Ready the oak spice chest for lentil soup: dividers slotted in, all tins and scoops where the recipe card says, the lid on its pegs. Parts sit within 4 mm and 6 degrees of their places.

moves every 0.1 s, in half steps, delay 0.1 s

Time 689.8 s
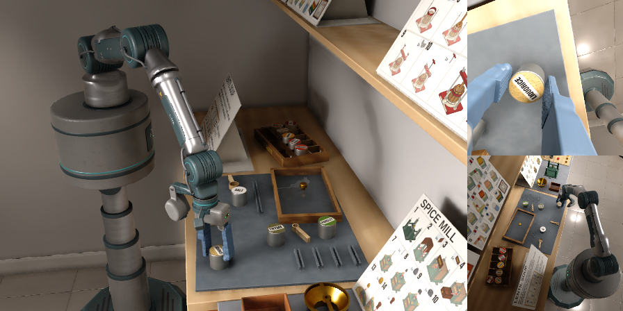C525 R478695520500600500411500546050e439568581

R499498503500500500500
hold
hold
R498470505
R502442512500496500500
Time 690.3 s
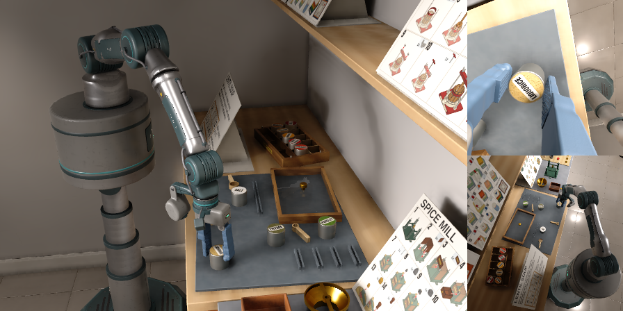C525 R478695520500600500411500547050e439568581

R514416540500486500500
R525418575500474500500
R539442605500466500500
R546474622501460502500
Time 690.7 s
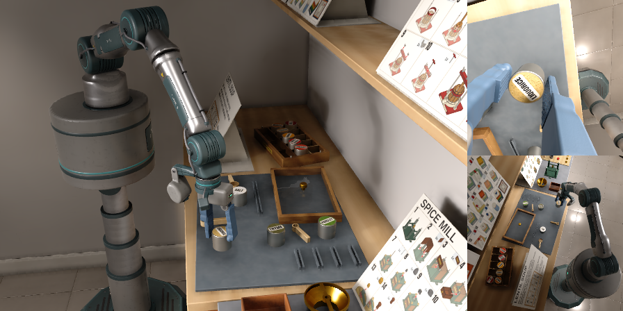C525 R481682528500600499408501538050e440554587

R550494629503456501500
R550496628502454499500
R549496627502456500500
R548496630502456500500
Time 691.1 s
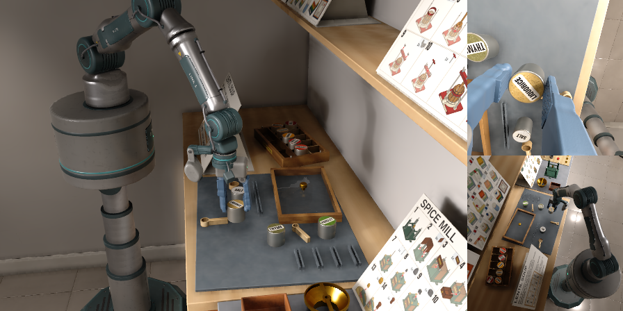C525 R492679553500600499400500509050e447544600

R550496629502456498500
R550498629502456498500
R550498629502456498500
R549498628500456500500
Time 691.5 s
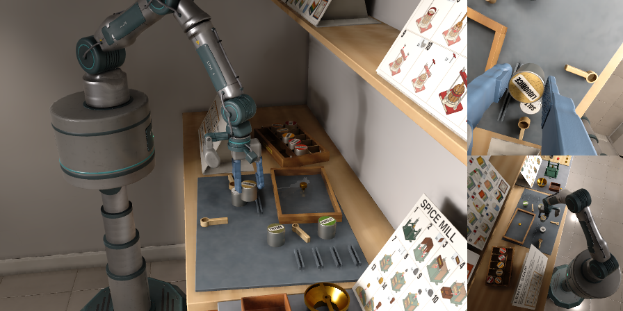C525 R502679579500600500402500478050e455539613

R550496629500458500500
R550496628503460499500
R549498627503464499500
R549498628501468498500
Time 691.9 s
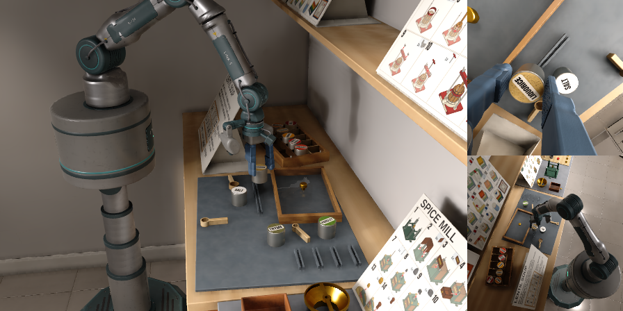C525 R513679605500600499414499450050e463537628

R549498629501472498500
R550498630501474498500
R550498627503478500500
R552498628501482499500
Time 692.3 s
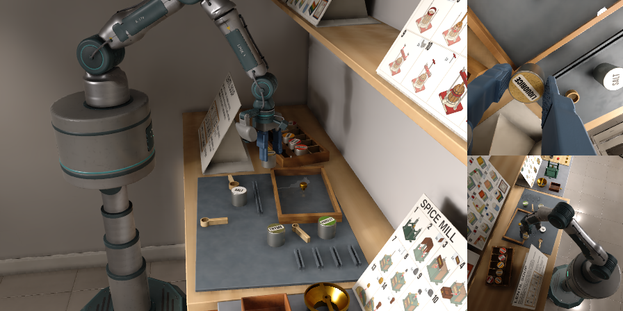C525 R523680631500600499426500433050e469537644

R549498627501486499500
R548500628501486499500
R551498627503486500500
R551498628502486499500
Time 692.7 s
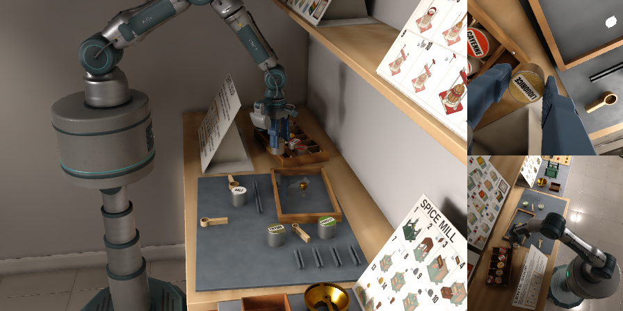C525 R534680657500600500434500425050e474541660

R551498629502486499500
R550500629502486499500
R551500626502486499500
R550500626502486499500
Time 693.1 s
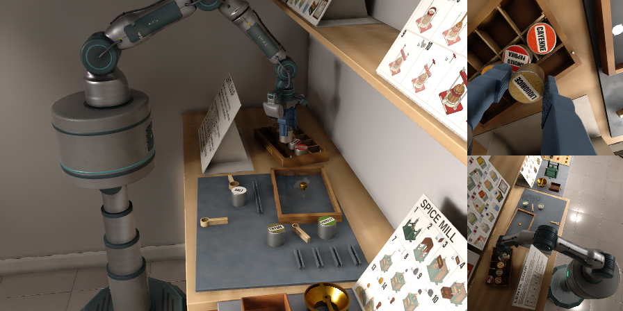C525 R545680683500600500442499418050e477549675

R549498624502486499500
R547498615502488499500
R535498591502490499500
R524498562502492499500
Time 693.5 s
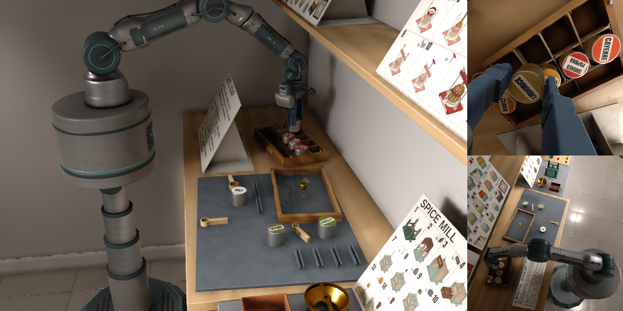C525 R555681708499600499451499413050e479561689

R512496530
hold
hold
hold
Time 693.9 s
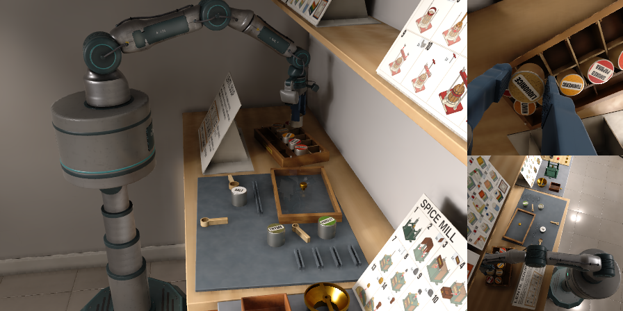C525 R559681717499600500454500411050e480567693

R496510497
R496524497
R495530498
R496528497
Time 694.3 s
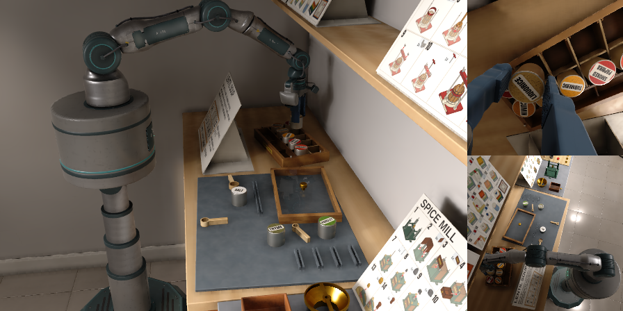C525 R559683717499600500454500411050e480569693

R497526499501500497500
R496530497
R496530497
R499528498
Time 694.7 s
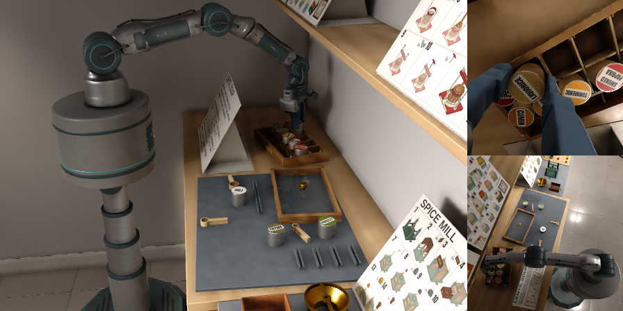C525 R558690717500600500454500411050e481573694

R499520498
R496514497
hold
R496500497
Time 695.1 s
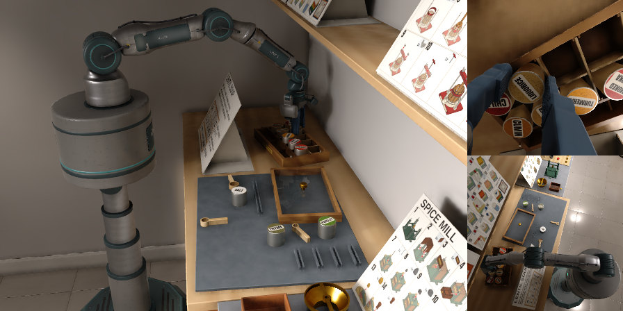C525 R559695717500600500454500411050e482577694

hold
hold
hold
R497498499500500500510
R497498499500500500507
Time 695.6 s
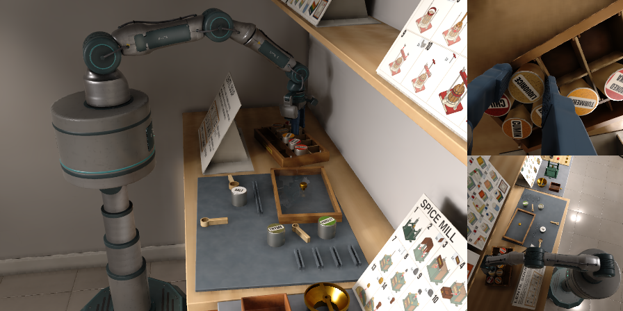C525 R559695717500600500454500411050e482578694

R496498497
hold
hold
hold
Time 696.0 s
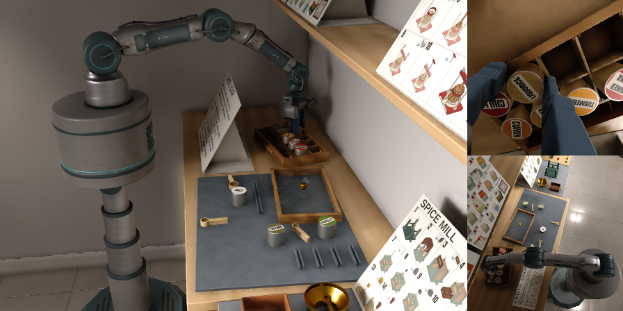C525 R558695717500600500454500411057e482578694

R497470486500502500500
R495448469500504500505
R496448432500508500500
R491472396500512500500
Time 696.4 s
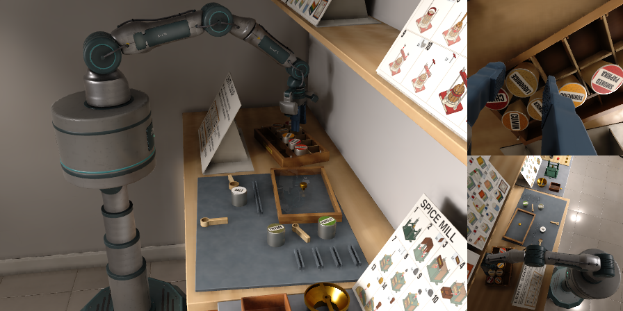C525 R558689713500600500452500412062e481572692

R490490368500516500500
R491496359500516500500
R490500357500518500500
R490498357500518500500
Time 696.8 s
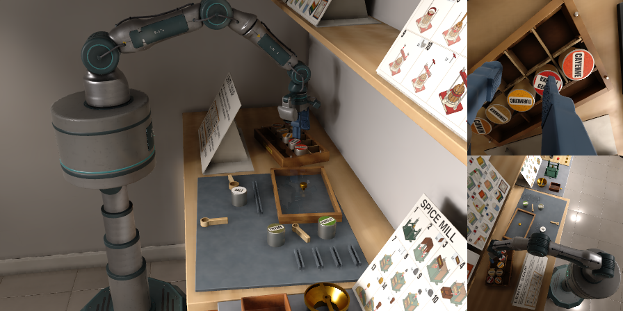C525 R557688687500600500443501418062e482564679

R490498359498518501500
R490498359498518501500
R491500360498516501500
R492500358499516498500
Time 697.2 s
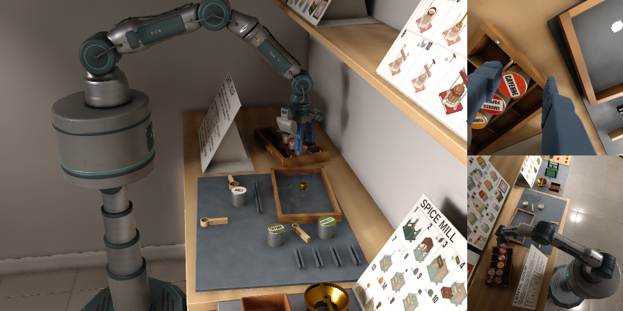C525 R555688658500600501433500426062e482561663

R492500360499518499500
R491498360499518501500
R491498362499518501500
R490498360497518500500
